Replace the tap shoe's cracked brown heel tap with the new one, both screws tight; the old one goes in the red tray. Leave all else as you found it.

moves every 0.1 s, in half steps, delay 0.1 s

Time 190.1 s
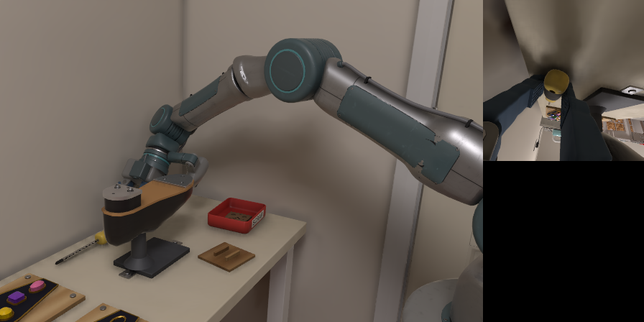C517 R447605467472577442586494450032e531514449

R504430495522494499500
R510412493542488498500
R516400487563484498500
R519398480575482499500
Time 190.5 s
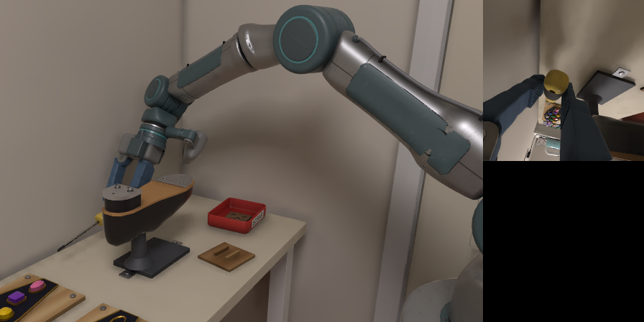C517 R448591466475587458589504455032e534502442

R521402477582482499500
R525410476583484499500
R526416475581486498500
R527418473580488496500
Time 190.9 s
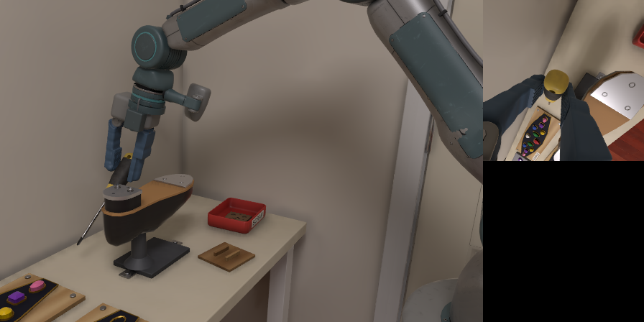C517 R452572462477597511594525475032e545475418

R527422471578488496500
R526424468577490496500
R529422462579490491500
R533416455581490487500
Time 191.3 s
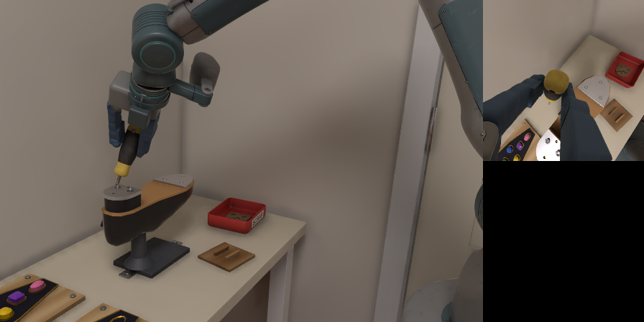C517 R458555455477577560596529500032e556464399

R539406444578488483500
R546404434571488479500
R548418427546492475500
R546442430516498475500
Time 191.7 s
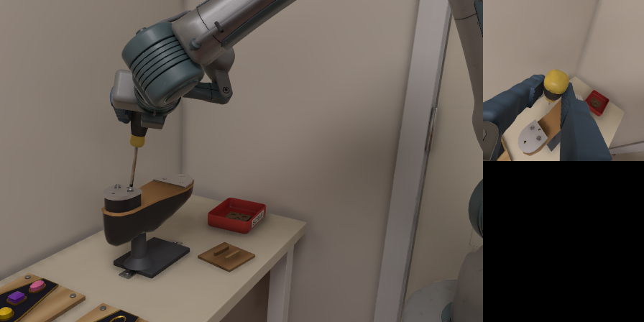C517 R466537442477540589597510521032e561461388

R535476453498502483500
R517508479496502493500
R505520497
R502512500500500498500
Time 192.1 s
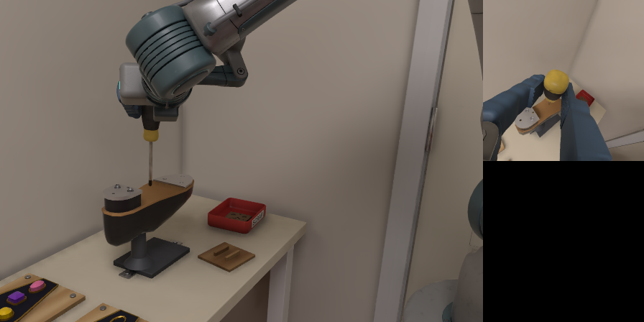C517 R471534434481541589598500521032e566459384

hold
hold
hold
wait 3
R505498503
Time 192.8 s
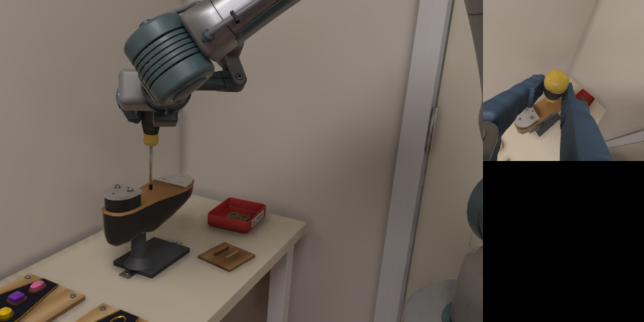C517 R471535434481541589598500521032e565459384

hold
hold
R504496501
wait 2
R502500500
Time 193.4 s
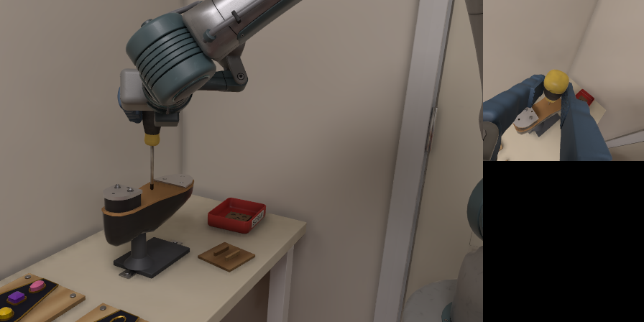C517 R472535434481541589598500521032e566459384

R502506500
R504510501
R504508501
R504496501500500500500
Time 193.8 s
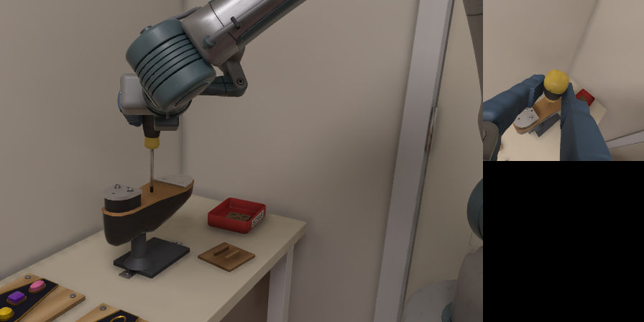C517 R472536434481540590598500521032e565459384

hold
hold
hold
hold
hold
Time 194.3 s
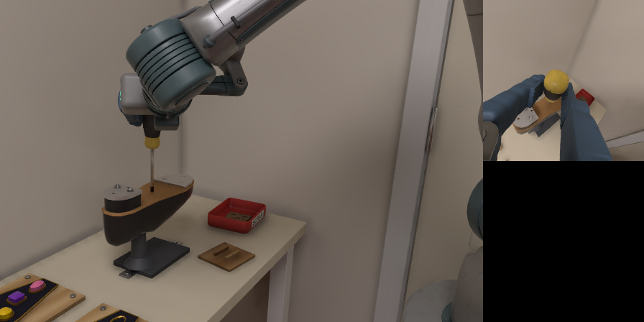C517 R472536434481540590598499521032e565459384

R502498500498500502500
R502502498496500501500
R502506498490500498500
R502506498480500496500
R504506501473500494500
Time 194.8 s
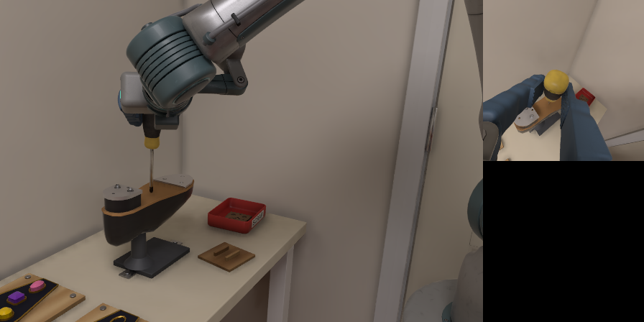C517 R472536434481543589598500521032e565459384

R504506503467500493500
R504506501463498492500
R502504500461498492500
R505504497461500492500
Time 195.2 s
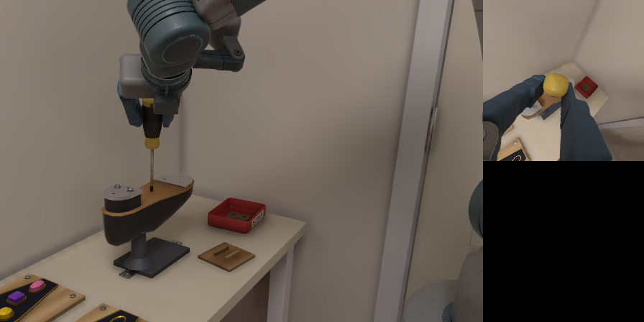C517 R472537434484565575598500521031e570458387

R505504497461500492500
R505504497461500492500
R505504497461500492500
R505504497459498491500
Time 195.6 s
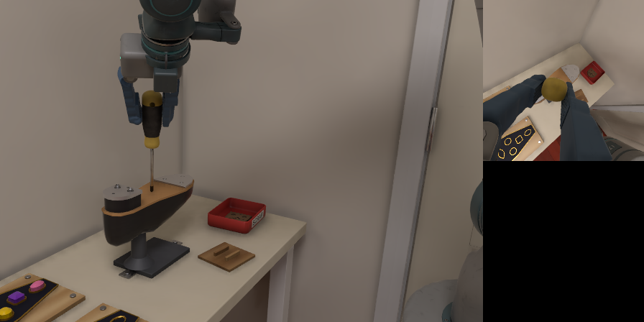C517 R472537434488580558598500521031e571457390

R505504497461498491500
R505504497465500492500
R503504495473500493500
R503504497481500495500
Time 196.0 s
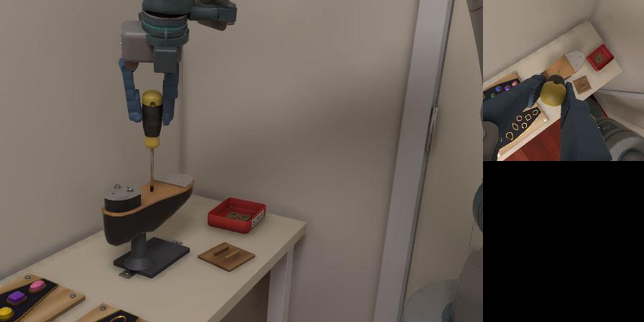C517 R472537433492593536598500521031e569458393

R503502497488500497500
hold
hold
R504496499
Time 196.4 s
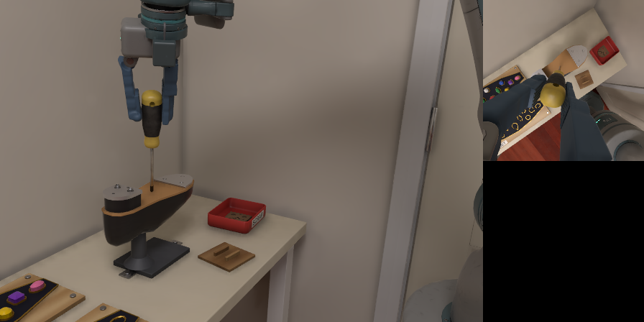C517 R472537433493595529598500521031e568459395

R504486499497498497500
R500470500493488496500
R494456499489472496500
R482448497483450491500
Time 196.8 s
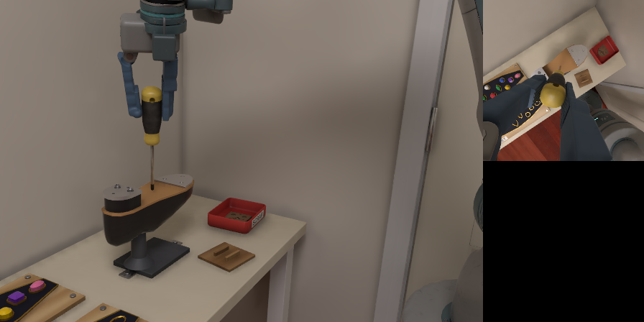C517 R471534433494597525596499527031e567459396

R471450494476430485500
R465462494474424483500
R470474494475428484500
R482488496483448491500
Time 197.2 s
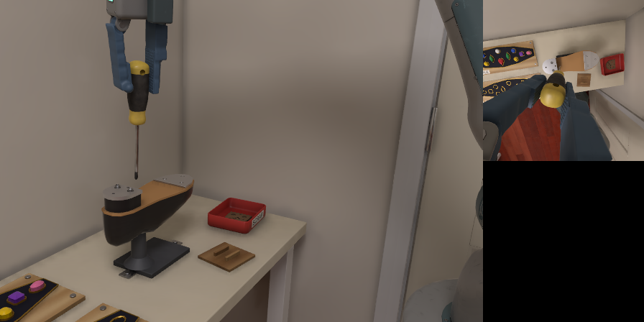C517 R466525432497600508576497565031e559463400

R495500497491470495500
R502504496496486498500
hold
hold
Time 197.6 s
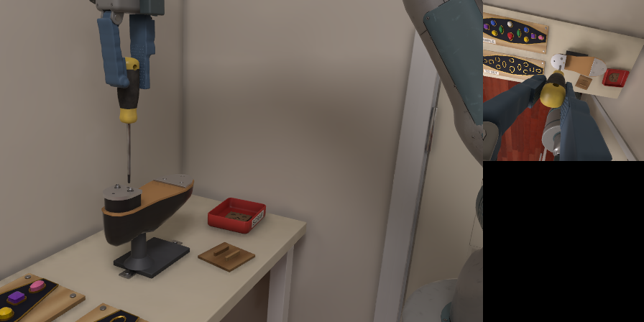C517 R463525431502600498556501583031e552467403

hold
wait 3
R501500502497498500500
R501502502496498498500
R502502503498500497500
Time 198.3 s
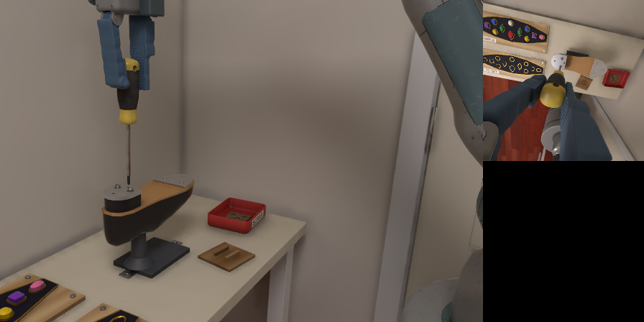C517 R463526431503600496555502583031e551467404

R504500499
R504502499
R504504499
R503506500
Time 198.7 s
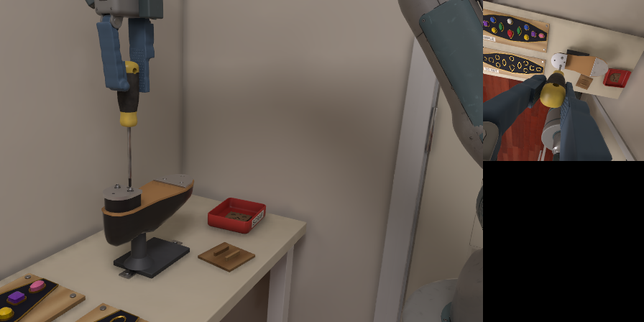C517 R463526431503600496555501583031e551468404

R504506499500508500500
R507504492500550500500
R510504487500594500500
R507504484499616499500
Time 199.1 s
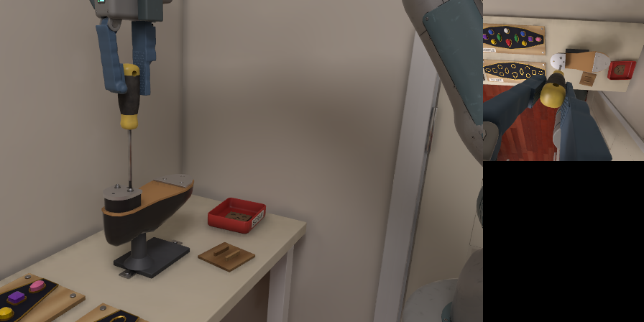C517 R463527430502600496574501567031e552467404

R503502483498620499500
R497502482498620499500
R496502483498620500500
R492504485498620498500
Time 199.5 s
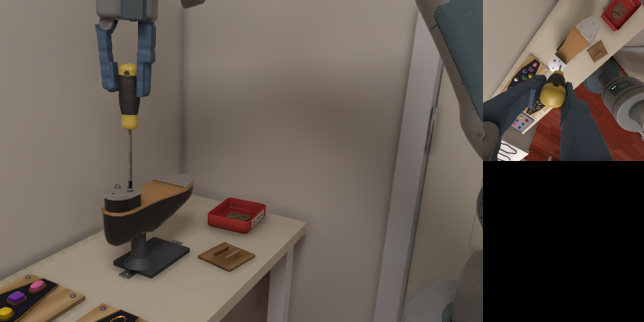C517 R464527427498600496599501486031e556465402

R489504487497620499500
R486502492497622499500
R485502495497622500500
R484502499497620501500
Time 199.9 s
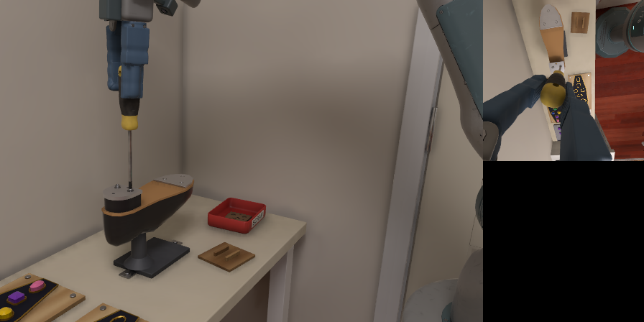C517 R461527425496600498551501414031e556464400

R484502502499620502500
R487502506498620502500
R489502511498620502500
R491502513499620502500
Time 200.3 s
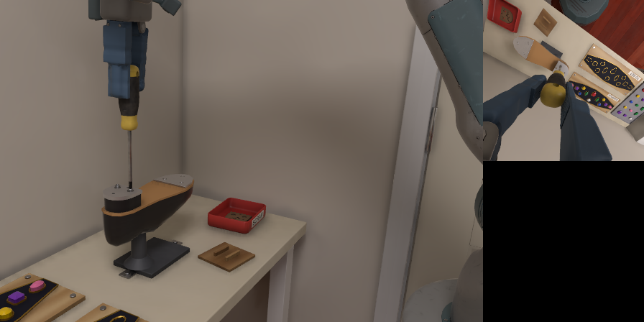C517 R457527425497600502466501406031e552466400

R494502514499620503500
R497502518500620503500
R501502518499620502500
R505502518499622502500
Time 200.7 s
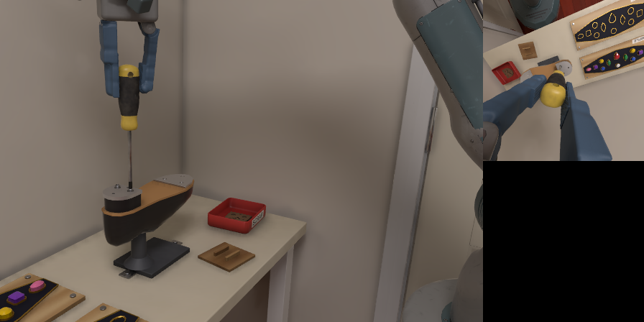C517 R455527428500600504406501467031e548469401

R509502516500622500500
R512502516500620500500
R516502512500620500500
R518502508500620500500
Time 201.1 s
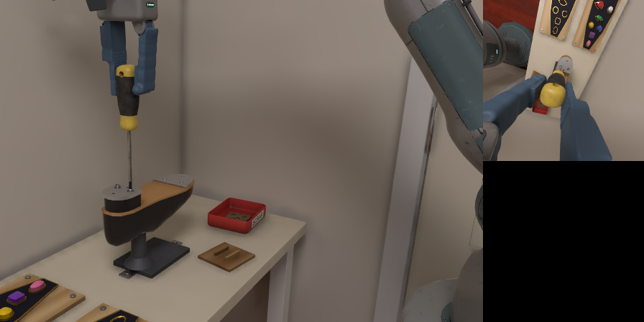C517 R457528432503600502415502553031e546471404

R520502504501620499500
R519502501501620498500
R516502498501612498500
R511502498500572500500
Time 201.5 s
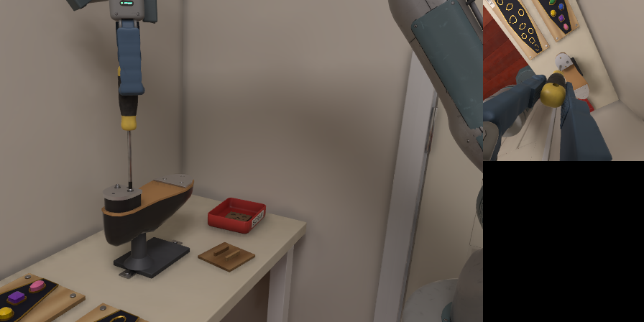C517 R460528433504600499486502599031e548470405

R506502498500528500500
hold
hold
R502496500500496500500
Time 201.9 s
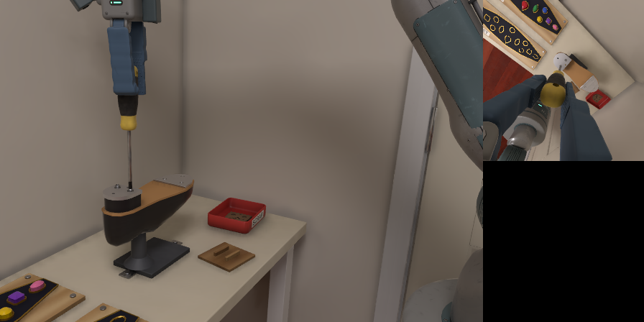C517 R461528432504600498508502600031e549469405

R500490500500486502500
R496488499500448502500
R490490499500410502500
R488496496502388502500
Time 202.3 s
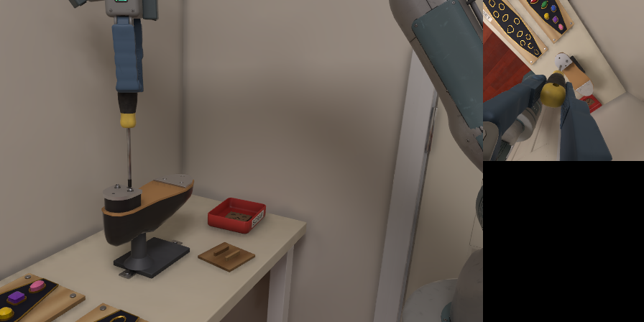C517 R459526432504600500472501596031e547470404

R487498495502382502500
R490496493501380503500
R492496491500382500500
R495496486500382500500
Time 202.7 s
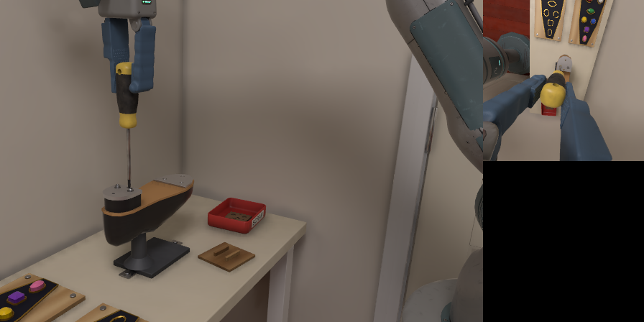C517 R457527431502600504413500549031e547470403

R497496484500380500500
R503496485500380500500
R507498486500380500500
R508498486500380500500
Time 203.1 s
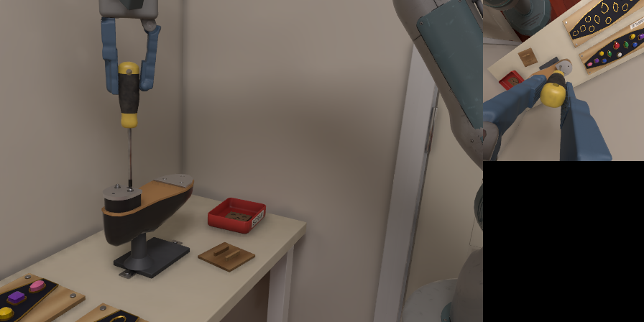C517 R456526428499600504407500464031e549469401

R512496486500380500500
R515496489500380500500
R517496493500380500500
R518498497502380499500
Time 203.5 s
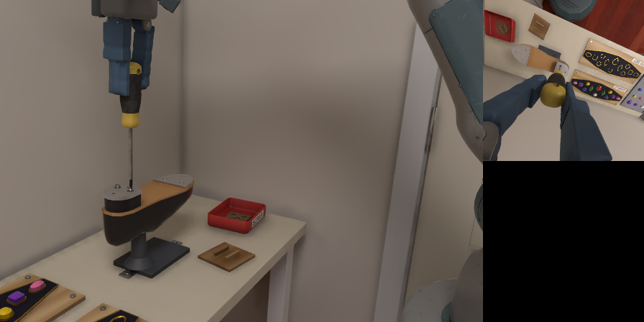C517 R458526425495600501470500405031e553466400

R518498499502380500500
R518496503502380500500
R519496505502378500500
R516498508502378501500
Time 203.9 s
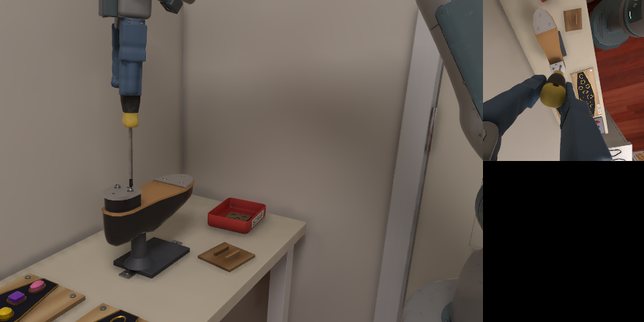C517 R461526425496600497556500417031e556465400

R514498511503380500500
R511498514503380500500
R511498513503388501500
R508500506500430502500
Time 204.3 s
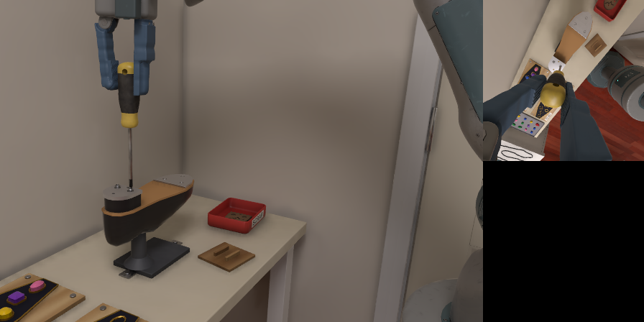C517 R463527427499600495600500491031e555465402

R504502502500474502500
R504504498
R502506498500508500500
R500506492500548500500
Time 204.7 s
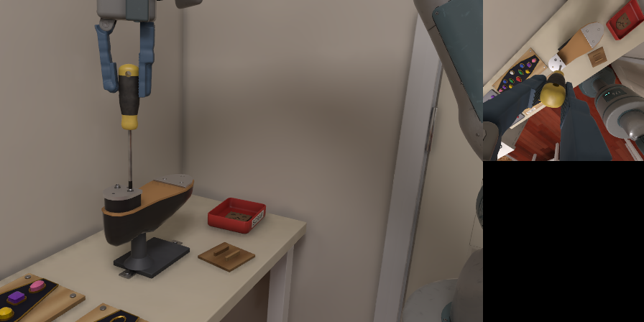C517 R464527428499600495599502511031e556465402

R496506486500594498500
R492504485498618498500
R489504487497622499500
R488504491497622499500
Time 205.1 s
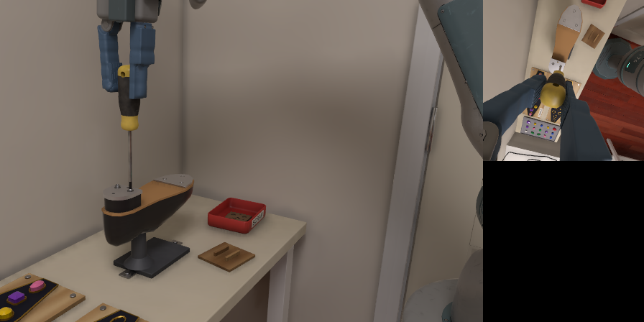C517 R462528425496600497585502447031e556464401

R486504494497622500500
R484504499497622501500
R484504502497622501500
R487504508498622502500
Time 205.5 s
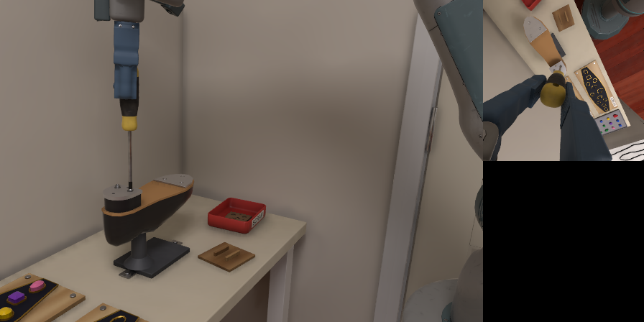C517 R459528424496600501511502401031e554465400

R489504511498622502500
R490504515499622502500
R493504517498622501500
R497504518498622501500
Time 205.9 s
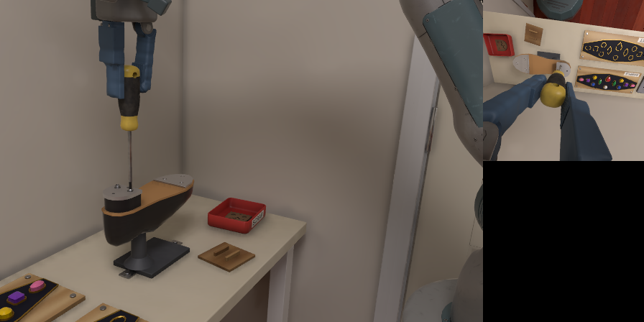C517 R456528427498600504430501429031e550467401

R501504518500622503500
R505504518501622503500
R509504518500622502500
R512504516500622500500
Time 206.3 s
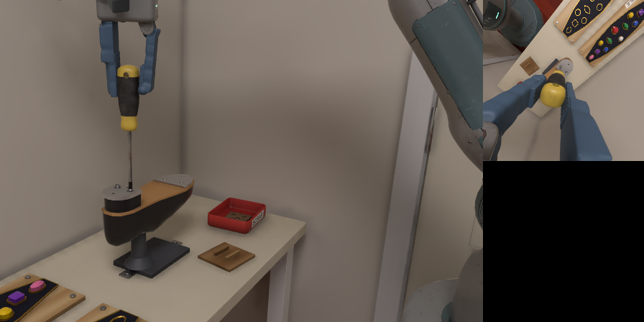C517 R456528430501600504401501510031e547470402

R515504513500622500500
R518504509502622499500
R521504506502622499500
R520504503501622498500
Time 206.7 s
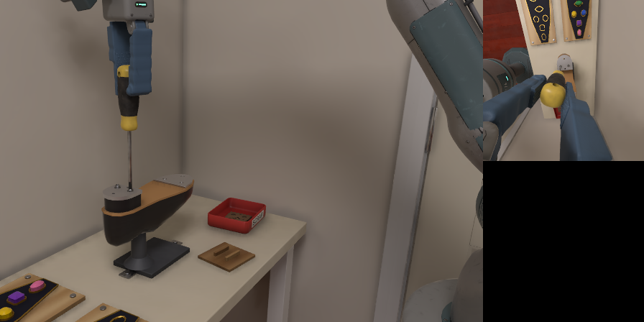C517 R459528432504600501446501584031e547470404

R518504499501614498500
R511504498500572498500
R506504498502528498500
hold
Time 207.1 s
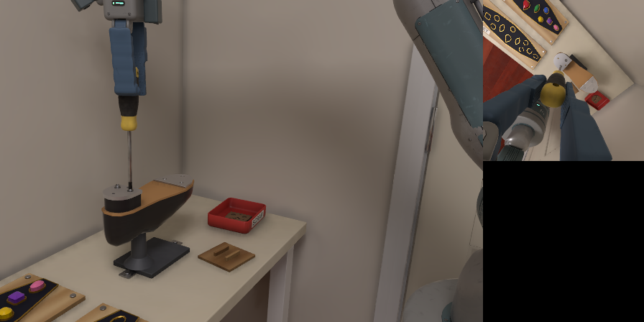C517 R461528432504600498507502600031e549469405

hold
R502496502500498500500
R500490502500486500500
R496488501500450500500
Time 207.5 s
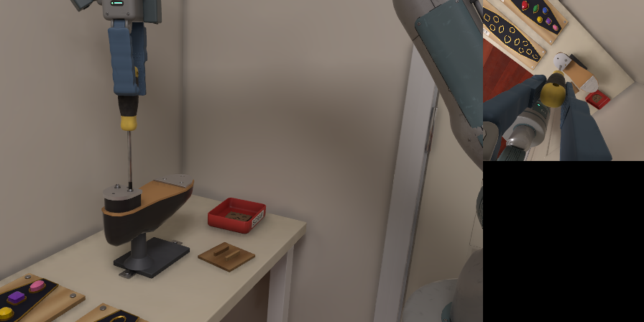C517 R461528432504600498506502600031e549469404

R490492499500410502500
R486496496500388502500
R487498495500382500500
R490496493502380501500
